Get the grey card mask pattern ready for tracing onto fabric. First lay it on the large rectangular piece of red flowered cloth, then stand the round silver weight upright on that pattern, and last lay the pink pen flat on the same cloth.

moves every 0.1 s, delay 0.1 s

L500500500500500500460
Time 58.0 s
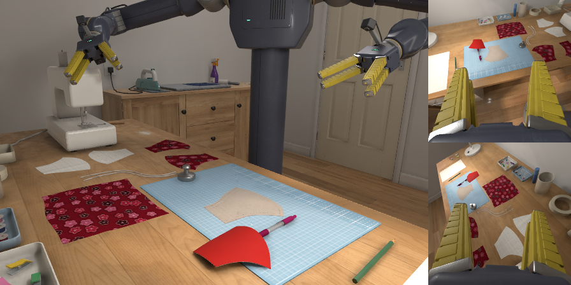C515 R414509487523554419405531493110e393462619 L578514446420547463455495589110e703461497

L495502497502499501460
L487505492504497504460
L476509485508495507500
L467514480512492509460
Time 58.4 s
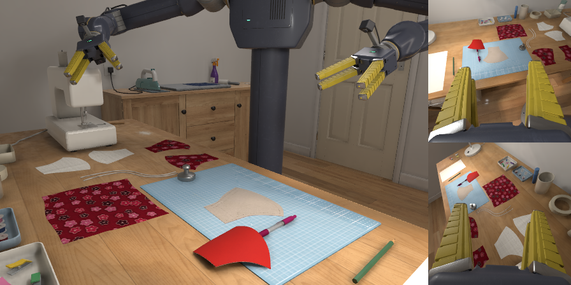C515 R414509487523554419405531493110e393462619 L573517443419545462452487587090e699468493

L460517476514490511460
L457518474515489511460
L456519473516489510467
L456520472517488509500
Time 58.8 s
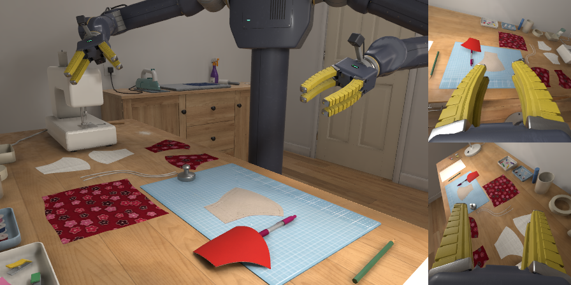C515 R414509487523554419405531493110e393462619 L555524432418541460445460573036e684489486

L457521473518487508500e452548491
L458522473518487508500
L459524474518486508500
L459524473519484507500
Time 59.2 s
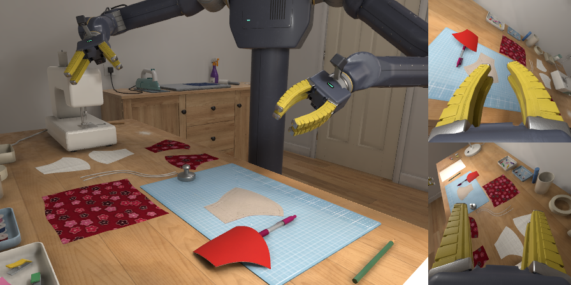C515 R414509487523554419405531494110e393462619 L536534420420542456440436548031e662507482

L460525474519483506500
L462526475519483506500
L465526477518482506500e440533510
L468526478517481506500e440530513
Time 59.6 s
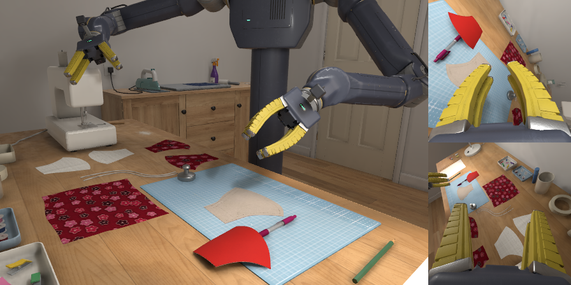C515 R414509487523554419405531494110e393462619 L520544409427548451440421513031e637521482

L472526480516481505500e442526515
L477526482514481505500
L481526485513481505500
L484525487512481505500
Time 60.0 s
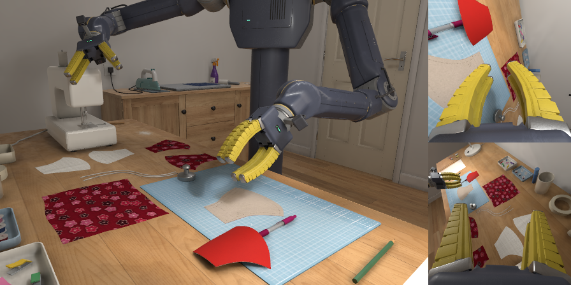C515 R414509487523554419405531493110e393462619 L509555402437554444448417480031e614529488

L488523489510482505500
L492521492508483505500
L496517495506486504500
L498512497503491502500
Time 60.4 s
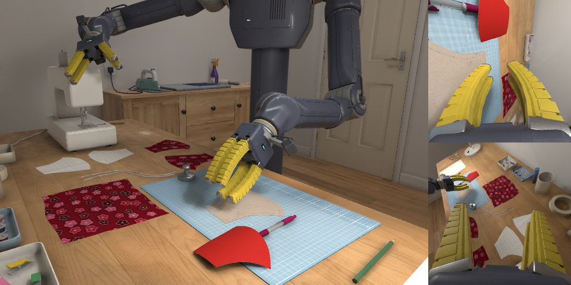C515 R414509487523554419405531493110e393462619 L504564398446557438461418458031e599533495

L500507498501495501500
L501503499501497500500
hold
hold
